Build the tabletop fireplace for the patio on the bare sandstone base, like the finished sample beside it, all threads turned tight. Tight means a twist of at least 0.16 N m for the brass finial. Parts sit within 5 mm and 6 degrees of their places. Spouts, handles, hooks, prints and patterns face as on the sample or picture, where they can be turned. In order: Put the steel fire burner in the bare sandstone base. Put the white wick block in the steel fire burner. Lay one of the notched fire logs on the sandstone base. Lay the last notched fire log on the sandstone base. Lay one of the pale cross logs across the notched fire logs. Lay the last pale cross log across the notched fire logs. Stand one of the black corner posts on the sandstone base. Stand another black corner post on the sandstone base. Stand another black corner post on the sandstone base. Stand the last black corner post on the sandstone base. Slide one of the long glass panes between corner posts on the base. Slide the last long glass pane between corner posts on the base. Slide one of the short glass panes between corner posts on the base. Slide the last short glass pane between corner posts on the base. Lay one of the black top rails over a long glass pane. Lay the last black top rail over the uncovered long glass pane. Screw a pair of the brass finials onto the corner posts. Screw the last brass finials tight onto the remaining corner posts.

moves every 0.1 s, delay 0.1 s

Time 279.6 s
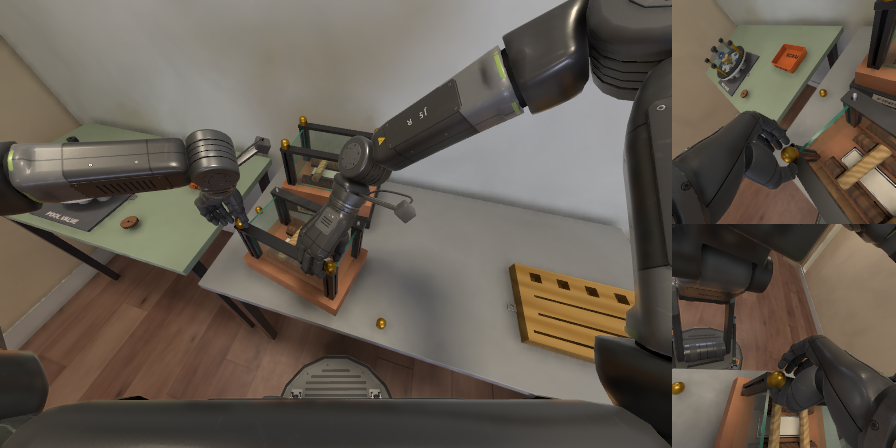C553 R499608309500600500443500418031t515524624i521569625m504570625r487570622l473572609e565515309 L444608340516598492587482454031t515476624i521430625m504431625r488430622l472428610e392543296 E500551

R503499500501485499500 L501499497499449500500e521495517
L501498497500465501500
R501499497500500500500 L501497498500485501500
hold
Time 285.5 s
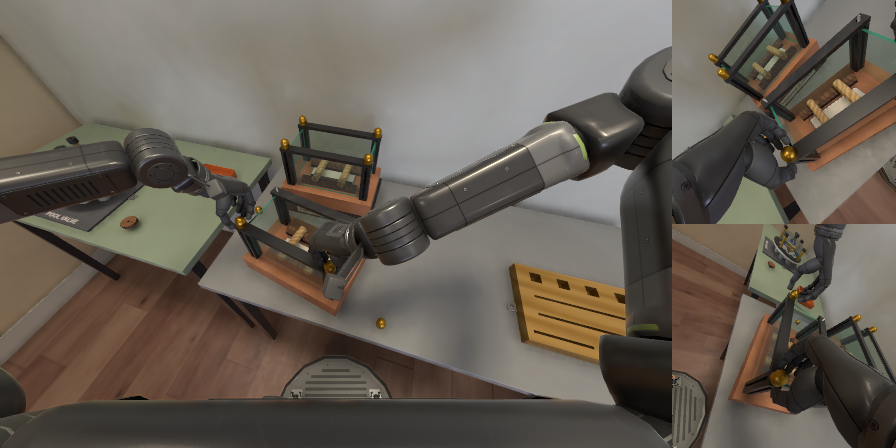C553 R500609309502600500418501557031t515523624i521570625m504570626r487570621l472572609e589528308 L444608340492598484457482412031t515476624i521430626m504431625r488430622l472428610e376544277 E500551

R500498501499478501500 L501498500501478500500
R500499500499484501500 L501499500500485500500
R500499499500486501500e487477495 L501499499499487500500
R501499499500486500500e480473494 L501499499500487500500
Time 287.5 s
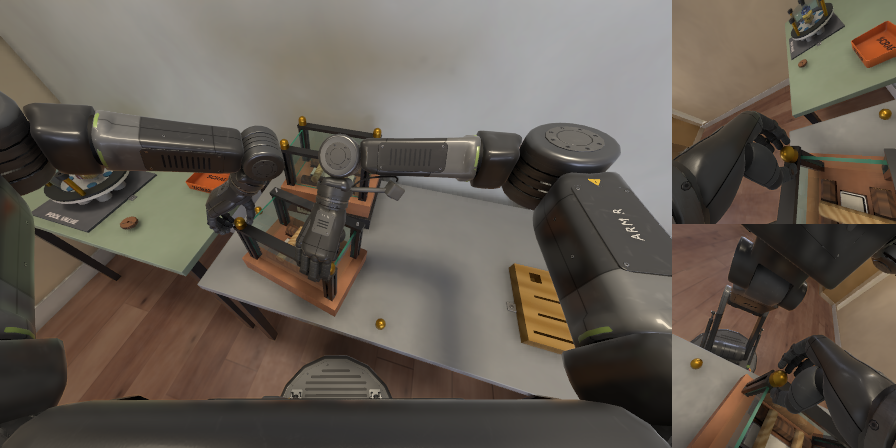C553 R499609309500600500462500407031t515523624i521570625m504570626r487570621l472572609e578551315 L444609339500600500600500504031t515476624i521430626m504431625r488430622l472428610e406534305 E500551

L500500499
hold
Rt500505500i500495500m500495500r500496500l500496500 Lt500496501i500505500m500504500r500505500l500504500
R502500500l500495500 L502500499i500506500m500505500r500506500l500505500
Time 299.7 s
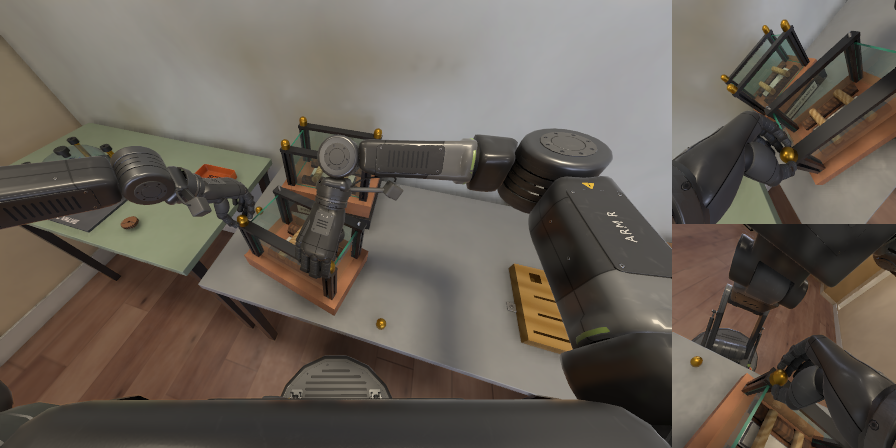C553 R499610310500600500463500407021t515528625i521566626m504561626r487564621l473564610e578553315 L445609342501600500441500419022t515473624i521435625m504437626r487438622l472436609e374539272 E500551

Rt501509498i500495499m500498499r500494500 Lt501487497i499509498m500501499
Rt501518495i500490497m500496497 L501499499500501500500t501480494i499512497m500503498
R501499499500506500500t501513496i500492498m500497497 L501499499500509501500
R501499499500513500500t501513497i499492498m500496498 L501499499500519501500m500504499
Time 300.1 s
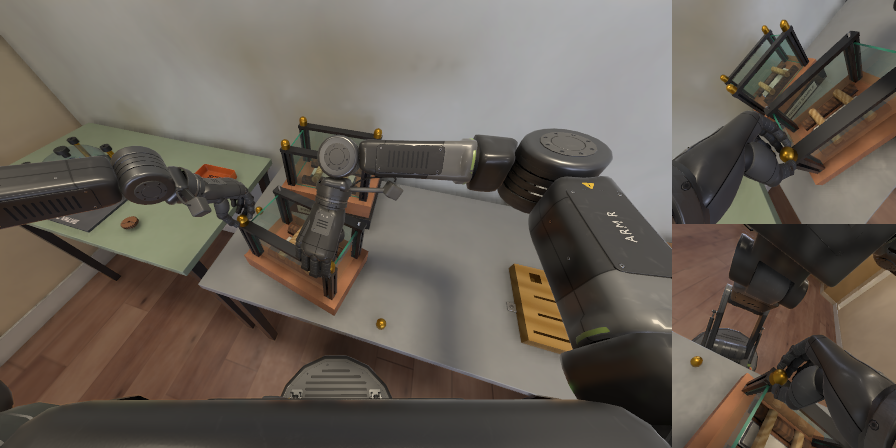C553 R499610310500600500460500408018t515530624i522565625m504560625r487558621l473560610e579553315 L445609342500600499437500422019t515470624i521436626m504437625r487442622l473440609e374539272 E500551

R502498499500524500500t501515495i499491497e521496494 L501499499500525500500t501484495
R502498499500534500500t502516495i499490497m500495498 L501499499500526500500t500482494i500514496m501505498
R502499500500540500500t503518495i499489497m500494498e532489489 L501499499501527500500t499480493i500515495
R501498499500541501500t504519493i499487496m501493497 L501498499501528500500t497483495i499514496
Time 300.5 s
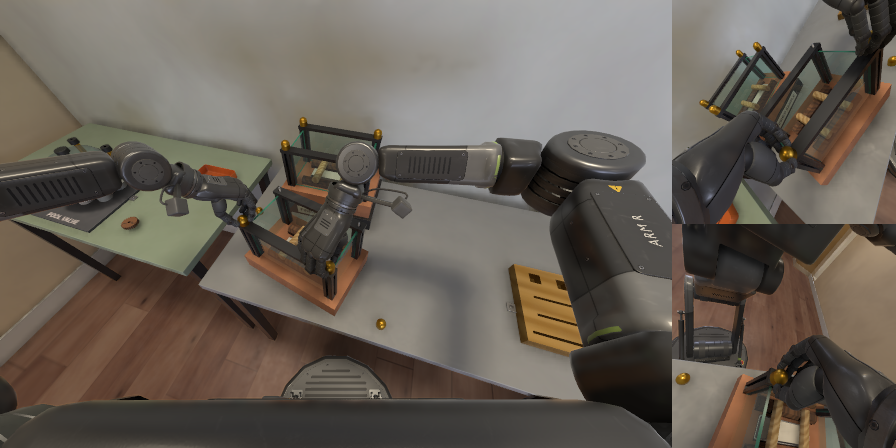C553 R499610310501600500425501434017t514531624i521565625m504560625r487558621l473560610e589551312 L445609341500600499414499449017t520469623i522437626m504437625r487442622l473440609e375541274 E500551

R501498499501541501500t504520493 L501498498500527499500t496481494i499514496m501506498
R501498499501541500500t505521493i499486496e518473490 L501497500500526499500t496480493i499514495m500508497e508503514
R501498499500536500500t505522492 L501498501501519500500t495480493i499514495
R500498499499529501500 L501498501m501510496
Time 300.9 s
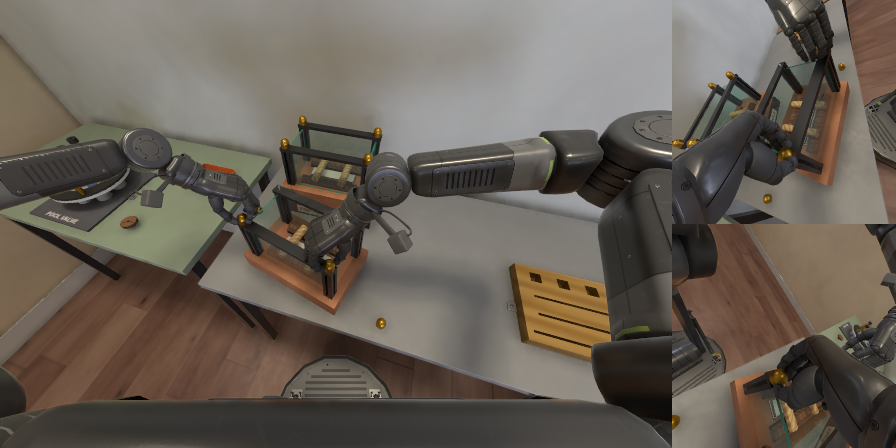C553 R499610311501600501402501479017t513531624i521564625m504560625r487558621l473560610e596544309 L445609341501600499402500479015t520467623i522440625m503436626r487442622l473440609e377544278 E500551

R500498498500526501500t506523492m500493497 L501498501501502500500t494481493i498511496
R500498498500525500500
R500498498500525499500e497491500 L500498501
R500498499500524500500t510524492
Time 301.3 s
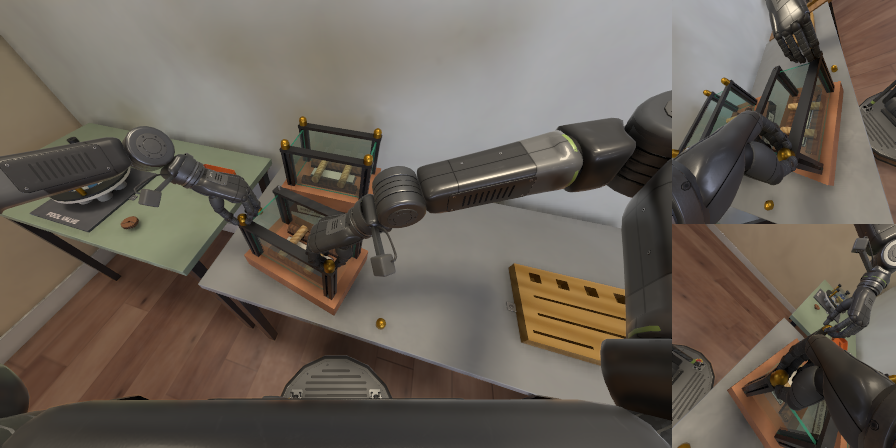C553 R499610310500600500401500516016t511531624i521563625m504561625r487558621l473560610e597537307 L445609341501600499401500483015t519467623i521440625m504436626r487442622l473440609e377544279 E500551

R500498499500517500500 Lt493481493i500511496
hold
Rt512524491
Lt492481492
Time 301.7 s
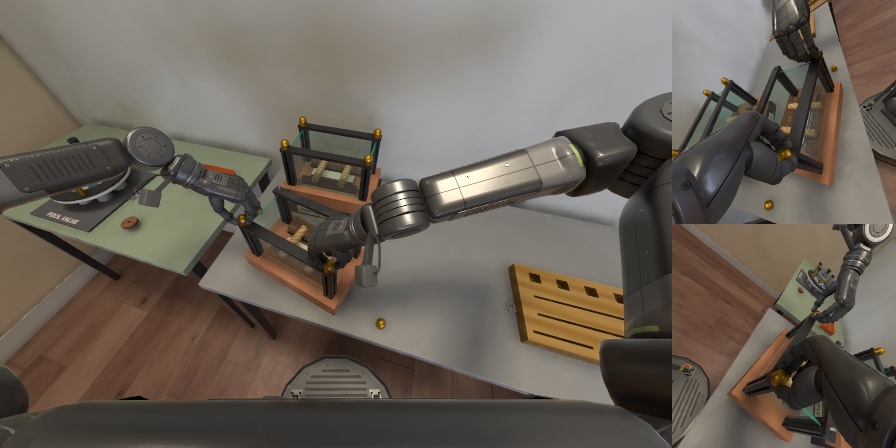C553 R499610310500600499406500534016t510531624i521563625m504561625r487558621l473560610e597538307 L445610341501600499401500483014t519467623i522440625m504436626r487442622l473440609e377544279 E500551

hold
R500498500500504500500 L500498501501504500500t491481492m501510495
R500498500500512500500 L500498501501515501500
R500498499500518500500t513524491 L501498501501525501500
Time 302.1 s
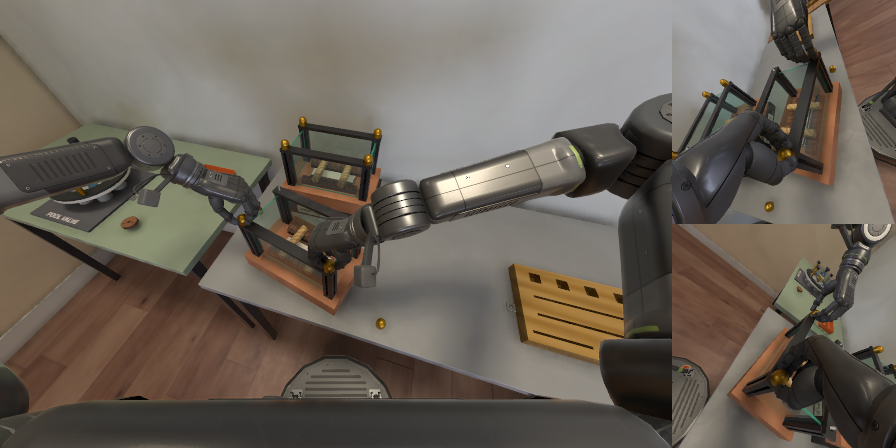C553 R499610310500600499407500537016t511531624i521563625m504561625r487558621l473560610e597538307 L445610341501600499401501488014t519467623i522440625m504436625r487442622l473440609e378544280 E500551

R500498499500521499500e491507505 L501498502501529500500t490482493i499509497m501511495
R500498499500521499500 L501497503501529500500e515501520
R501498498500522499500 L501497502501529500500i499501500m500513495
R502498498501519500500 L502497500500526500500t494486494i500497501m500513494r501504498
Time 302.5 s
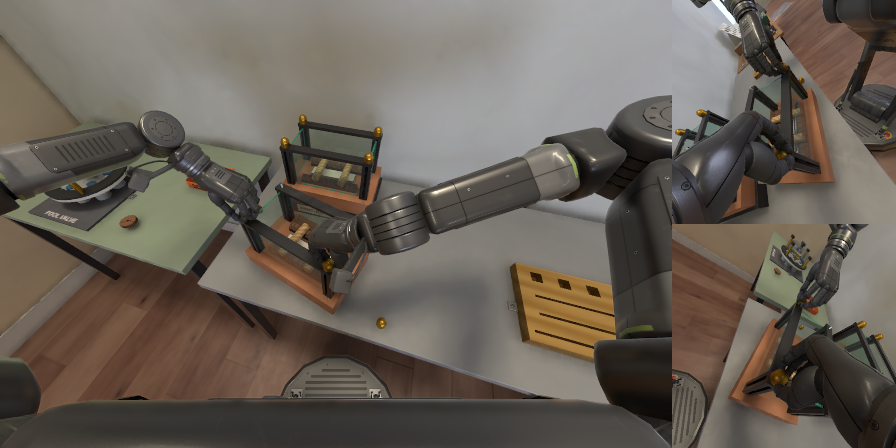C553 R499610310500600499424500565016t513531624i521564625m504562625r487558621l473560610e594541309 L445609341501600500405501532005t515462622i521449622m505436625r487441622l473440609e385546288 E500551

R502498497500511500500 L502499499500515501500t494487495i499504499m500514495r501505498l500503500
Lt502483494i500506498m500508498r501504499
Rt513522492i499486495
R501498498500501499500 Lt501482493m499509498l500502500
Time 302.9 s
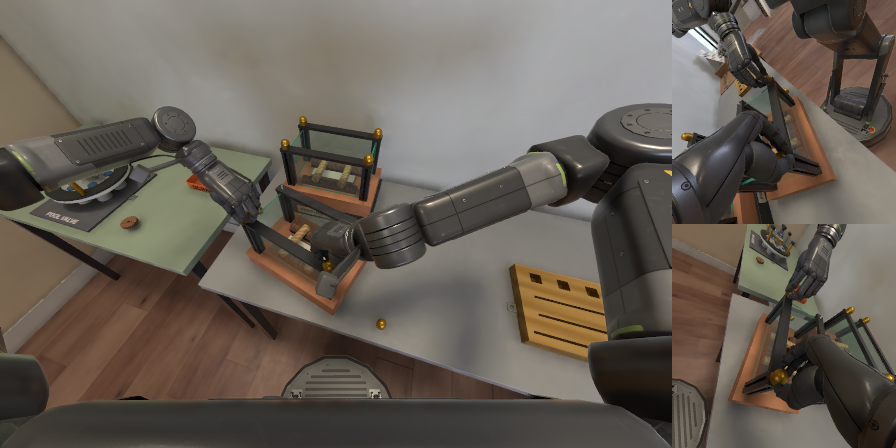C553 R499610310499600500430500571016t513532624i521565626m504562626r487558621l473560610e593542309 L444609341500600499410501544002t518461622i521450622m505437625r488443621l473442609e387546291 E500551

Lt499484493i499506497l500502500
Ri498484494 L502498501m500509497r500502499
L501496501i499508497l500502500
L501493501t499485494
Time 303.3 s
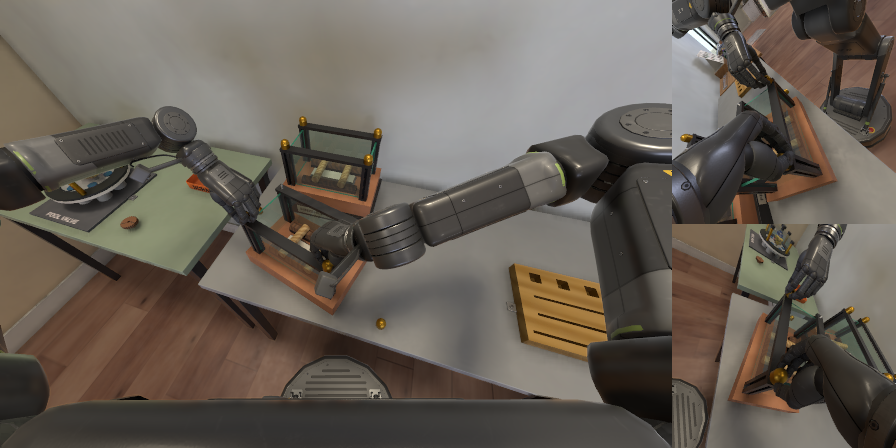C553 R499610310499600500430500571015t514533624i522565625m504561625r487558621l473560610e593542310 L445609341500600499411501545000t519458621i520448623m504440626r488445621l473444609e387546291 E500551

L500488501i500509497
L500484501t499485494m500508497l500501500
Rt513521491 L501483501t499485493i499511496m500508497
Ri498483494m500495498 L500486500t500486494i499511496l500501500e501491500
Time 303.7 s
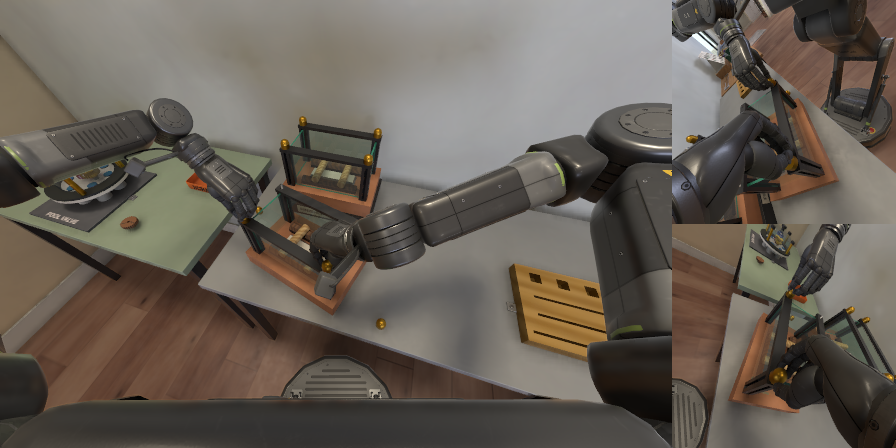C553 R499610310500600500430500571015t515533624i522566625m504559625r487558621l473560610e592542310 L445605341500600499410501544000t517455621i521446624m504446623r488446620l473446609e386545291 E500551

L501492499t501485494i499512496l500501500
Lt499506504i501500501m500498503r500500501
Rm500497499 Lt499503503i501503501m500500503r500502501
Lt499501502m500501502r500503501
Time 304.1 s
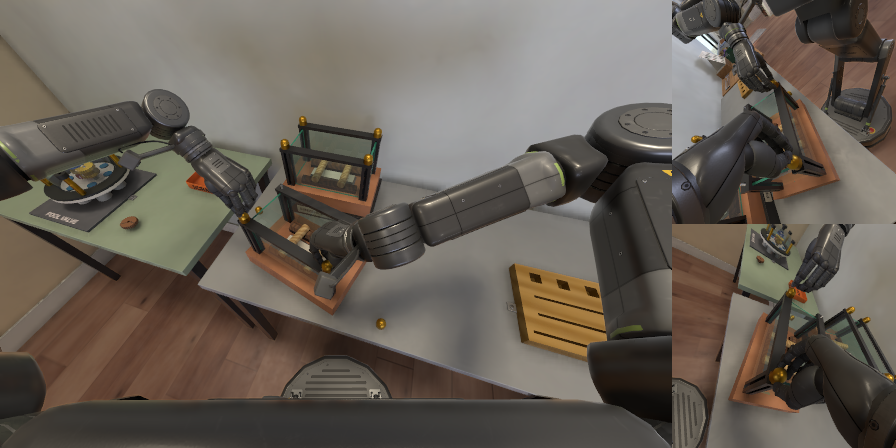C553 R499610310500600500430500571014t515533623i522566625m504558624r487558621l473560610e592542310 L445602341500600499410500544000t515459624i521446626m504447625r488446621l473447609e387543291 E500551

R501499499500500500500t510519493i498485495m500498499 Lt500499500i500502499m500499500
Rt504508498i499494499m500499500 L501498499t500503500i500496500m500494500r499497501l499496501
R501497499t500499500i500501500m500501500 L500498499501500500500t500513500i501486501m500486500r500491500l498489501
Ri500501500r500501500l500501500 L500497499t500521500i501480500m500485500r500479500l499480501
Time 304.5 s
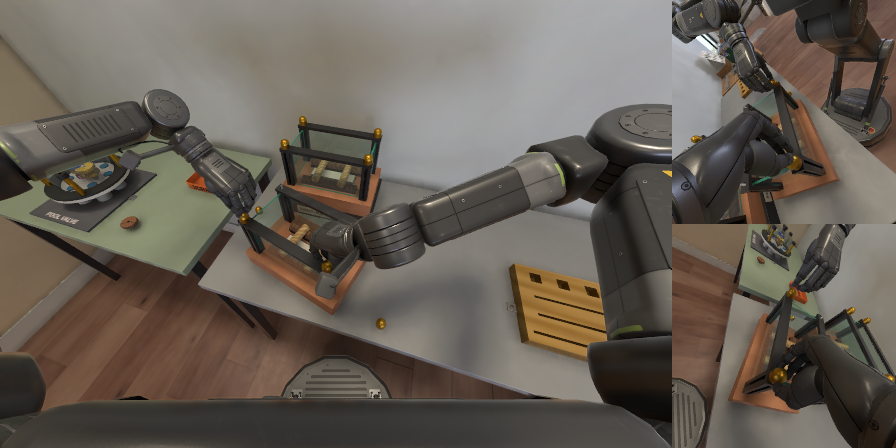C553 R499610310500600500429500571016t515532624i522567626m503559625r487558621l473560610e592543310 L445602341500600500410500544005t515462624i522443626m504442625r487445622l472443610e386543291 E500551

R501497499t501498500i500501500m500502500r500503500l500503500 Lt500520500i499483499m500483500r501483500l500483500
Rt501498500i500502500m500502500r500504500l500504500 L501497499i499489499r500490500
Rt501496500i500504500m500505500r500506500l500506500 Lm500493500r500493500l501492499
Rt500489500i499510500m501515500r500511500l500515500 Ll501495499
